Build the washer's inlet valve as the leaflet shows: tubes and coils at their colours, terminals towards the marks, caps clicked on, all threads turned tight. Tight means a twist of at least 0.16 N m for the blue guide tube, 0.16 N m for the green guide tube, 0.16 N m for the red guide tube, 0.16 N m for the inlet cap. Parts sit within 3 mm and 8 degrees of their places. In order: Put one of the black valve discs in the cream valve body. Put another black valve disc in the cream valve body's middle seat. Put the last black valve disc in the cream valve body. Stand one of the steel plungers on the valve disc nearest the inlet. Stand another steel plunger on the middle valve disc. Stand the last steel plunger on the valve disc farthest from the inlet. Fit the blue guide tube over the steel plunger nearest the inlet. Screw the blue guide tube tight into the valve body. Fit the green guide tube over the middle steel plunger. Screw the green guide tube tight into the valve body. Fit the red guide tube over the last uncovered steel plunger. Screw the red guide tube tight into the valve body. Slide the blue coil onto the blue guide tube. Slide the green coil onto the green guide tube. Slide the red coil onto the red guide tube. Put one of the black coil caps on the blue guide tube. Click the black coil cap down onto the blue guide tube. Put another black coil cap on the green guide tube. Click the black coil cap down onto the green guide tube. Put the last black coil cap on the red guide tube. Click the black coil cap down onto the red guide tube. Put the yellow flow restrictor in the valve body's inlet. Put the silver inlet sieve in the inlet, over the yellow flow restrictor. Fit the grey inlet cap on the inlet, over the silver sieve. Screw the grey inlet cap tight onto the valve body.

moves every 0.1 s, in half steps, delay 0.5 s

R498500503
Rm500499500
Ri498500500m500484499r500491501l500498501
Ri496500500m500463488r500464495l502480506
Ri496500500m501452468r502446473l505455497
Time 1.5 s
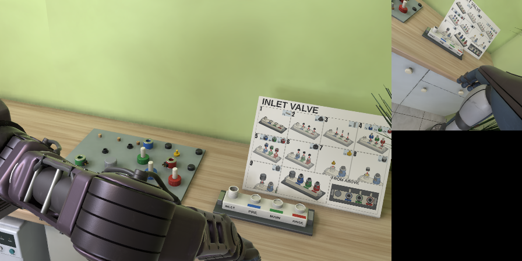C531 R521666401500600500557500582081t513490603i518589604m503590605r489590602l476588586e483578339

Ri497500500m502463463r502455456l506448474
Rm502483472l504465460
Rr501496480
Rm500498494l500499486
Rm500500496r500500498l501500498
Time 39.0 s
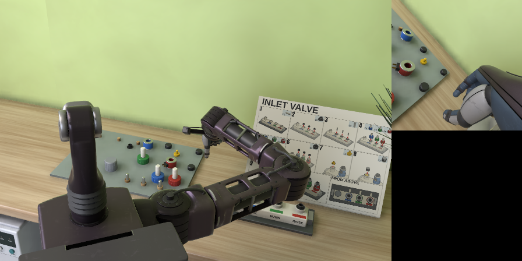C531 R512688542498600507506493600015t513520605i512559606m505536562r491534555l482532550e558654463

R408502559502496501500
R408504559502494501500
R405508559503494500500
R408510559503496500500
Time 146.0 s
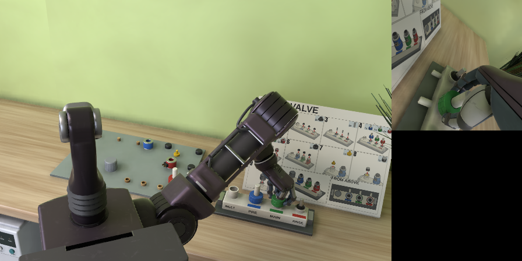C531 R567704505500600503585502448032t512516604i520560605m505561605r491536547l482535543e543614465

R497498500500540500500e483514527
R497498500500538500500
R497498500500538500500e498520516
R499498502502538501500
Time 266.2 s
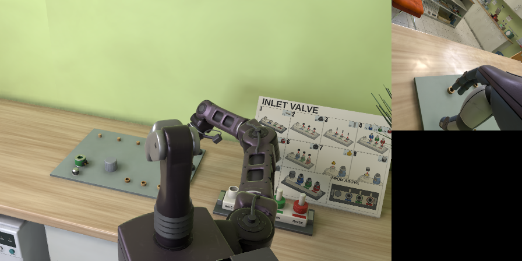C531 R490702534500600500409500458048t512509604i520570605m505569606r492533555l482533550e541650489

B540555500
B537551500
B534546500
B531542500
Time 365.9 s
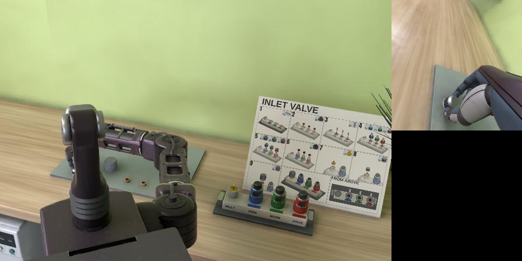C531 R410714543500600500429500570009t513524605i513555606m505536562r492534555l482533550e488665498

R563444481500516500500m500500497r500500498l500500498
R582448478500518500500t501507499r500500498
R595454475500520500500
R599460473500522500500m500501498r500501498l500501499
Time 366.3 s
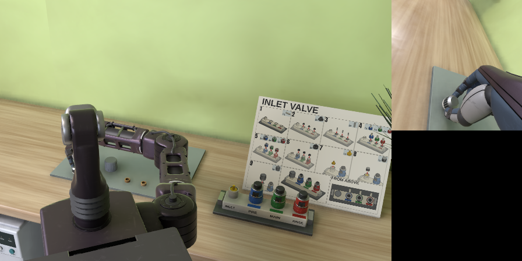C531 R411711543500600500430500572008t513524604i513554605m506536561r492534554l482533549e488663499

R604468472498522499500
R604472472498522499500
R606474473498520499500e590482464
R606476473498520499500e588470457
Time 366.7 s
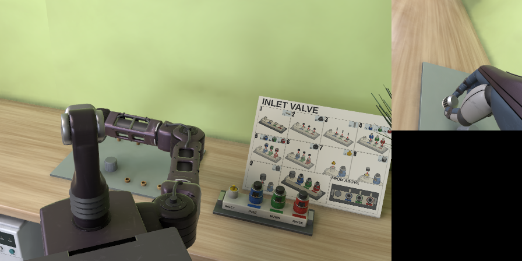C531 R423700540499600500438500579008t513525604i513554605m506537557r492534552l482533546e501657499

R607480472498522499500e588472450
R606484470498522499500
R607484472498522499500
R607486472498520499500
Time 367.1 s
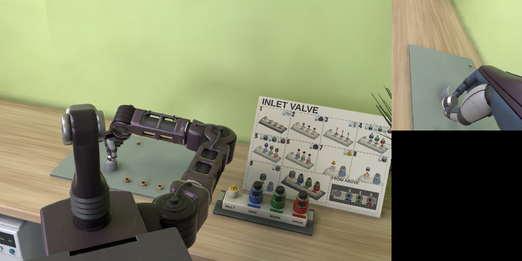C531 R444693535499600501451499587008t513525605i513554605m506537556r492535550l482534545e521654494

R609488473498520499500
R607490472498522499500
R607492472500522497500
R606494473500522497500
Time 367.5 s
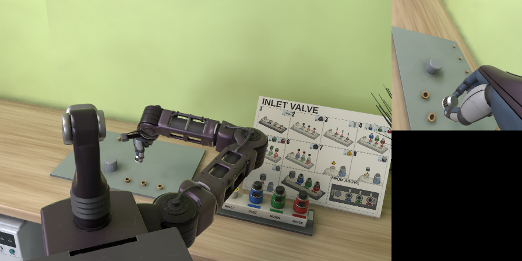C531 R466689530499600501465499594008t513525605i513554605m506538556r492535550l482534545e539650484

R606496473498522499500
R606500473498520499500
R605502475500520500500
R602506475500520500500
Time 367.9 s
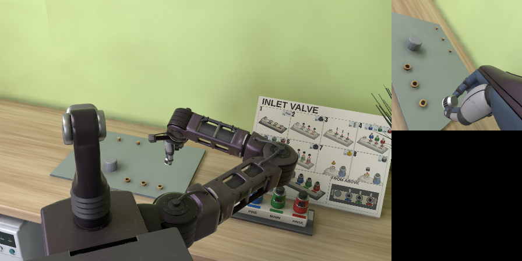C531 R489686524499600500480500598008t513525605i513554605m506538556r492535550l482534545e554651470

R591512477498520499500
R573518481498516499500
R548526488500512497500
R527532493501508498500
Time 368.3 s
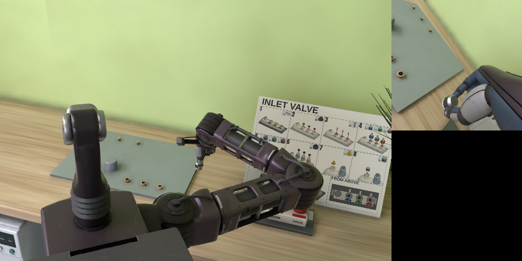C531 R512686519499600500495500600008t513525605i513554605m506538556r492535550l482534545e564654452

R511528498
R503520500
R497514500
R497510500
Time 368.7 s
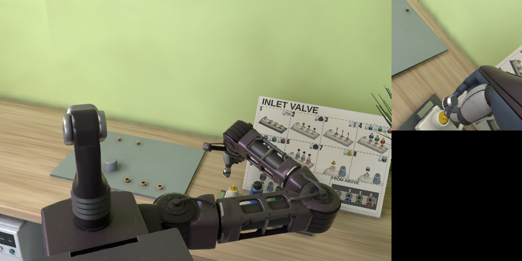C531 R531688514499600500509500600008t513525605i513554605m506538556r492535550l482534545e569655437

hold
hold
hold
hold
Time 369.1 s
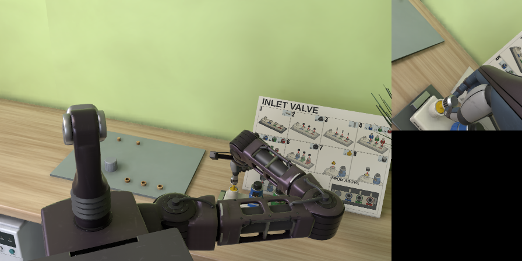C531 R535694513500600500512500599008t513525605i513554605m506538556r492535550l482534545e570655433

hold
R494500501
hold
hold
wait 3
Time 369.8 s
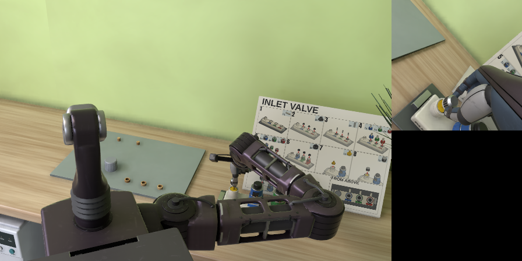C531 R535695513500600500512500599008t513525605i513554605m506538556r492535550l482534545e570655433

hold
R499500502
R499502502
R499504502
R500506503
R500506503
R497510498
R495512494
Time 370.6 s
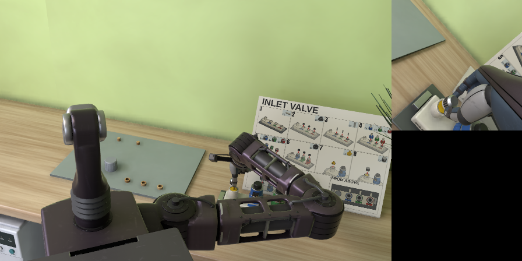C531 R535695513500600500512500599008t513525605i513554605m506538556r492535550l482534545e570655434

R496510495
R500508500
R500508503
R500506503
